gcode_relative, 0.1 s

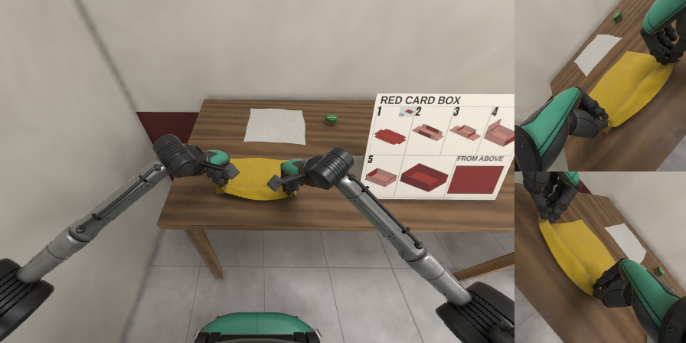R 463 -91 850, -1 -1 -100, 95 30 -1, 0, tips 17 43 124, 22 54 126, 4 46 125, -13 46 122, -27 49 109. L 482 100 866, 1 -1 -100, -95 32 -1, 0, tips 15 -40 124, 22 -51 126, 4 -46 125, -13 -47 122, -28 -49 109. Base. Head 0 42. Camera 132 0 1305, 66 0 -75, 0 -100 0

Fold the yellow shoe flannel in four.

T1 G91 G1 X5.3 Y-0.8 Z5.3
T2 G91 G1 X3.6 Y-0.1 Z2.5
